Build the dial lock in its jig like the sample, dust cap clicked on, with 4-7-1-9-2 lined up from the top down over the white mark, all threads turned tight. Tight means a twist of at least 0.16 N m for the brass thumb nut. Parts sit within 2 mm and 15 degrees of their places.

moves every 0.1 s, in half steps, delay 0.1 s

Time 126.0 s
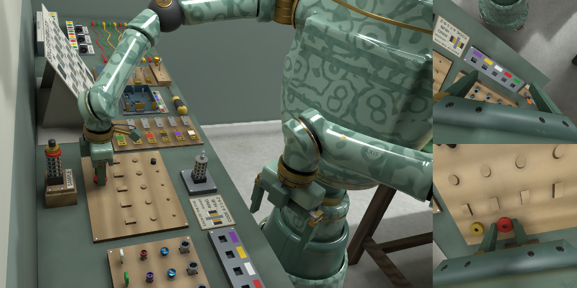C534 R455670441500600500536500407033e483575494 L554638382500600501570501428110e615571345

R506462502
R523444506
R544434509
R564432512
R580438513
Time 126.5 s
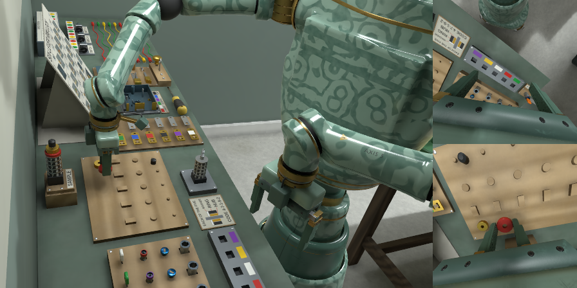C534 R459660442500600500536500407033e482568500 L554638382500600501570501428110e615571345

R590446517e498456535
R595452519
R598460517
R600466518
R600470518
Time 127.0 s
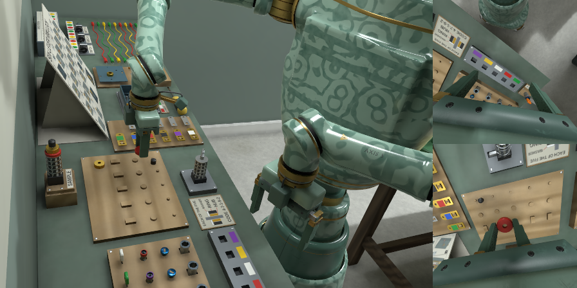C534 R482646446499600500536500407033e481557510 L554638382500600501570501428110e615571345

R603474519
R604480517
R600486518500500500500
R584492515
R564500512
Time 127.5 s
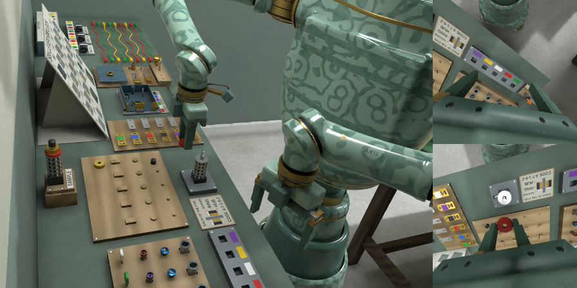C534 R508640450499600500536500407033e481554510 L554638382500600501570501428110e615571345

R538506507
R518508502
R508506501
hold
hold
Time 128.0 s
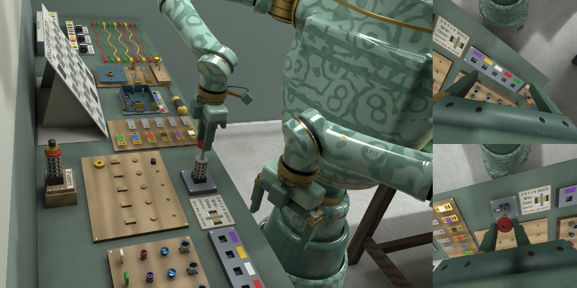C534 R517641452500600500536500407033e481555506 L554638382500600501570501428110e615571345

hold
R499510502
R499522502
R502534501
R502540501
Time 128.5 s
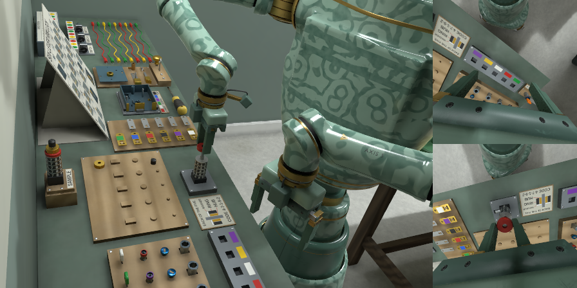C534 R517644452500600500536500407033e481557506 L554638382500600501570501428110e615571345

R500536500
R500526500
R500512500
R500504500500500500529
hold
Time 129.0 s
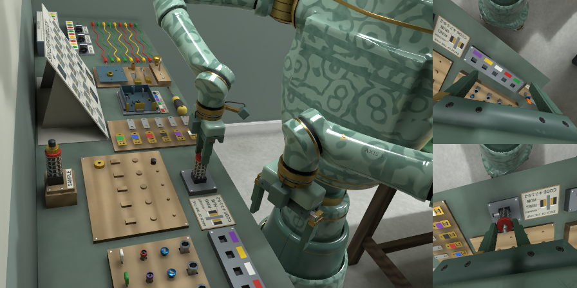C534 R517651452500600500536500407033e481562504 L554638382500600501570501428110e615571345

hold
hold
R502498501
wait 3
R484494498
R461490495
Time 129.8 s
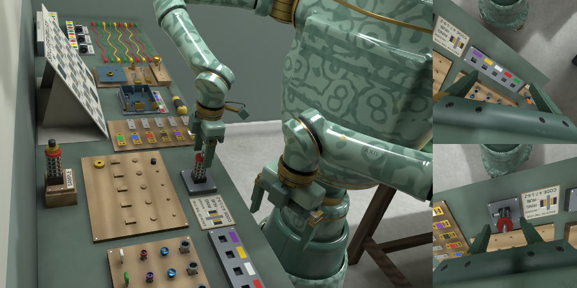C534 R517651452500600500536500407062e481562504 L554638382500600501570501428110e615571345

R434492494
R415496496500500500480
R401502499
R395506503e502494526
R394510505
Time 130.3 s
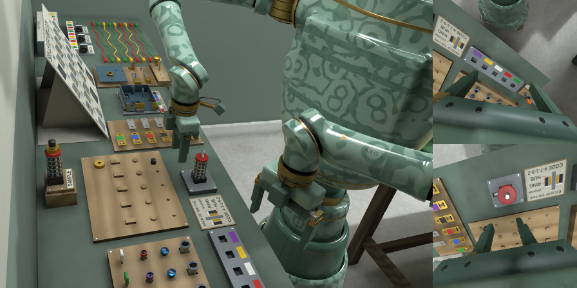C534 R499650451500600500536500407042e481560511 L554638382500600501570501428110e615571345

R396512508
R397518509
R397520509
R397524509
R401528510
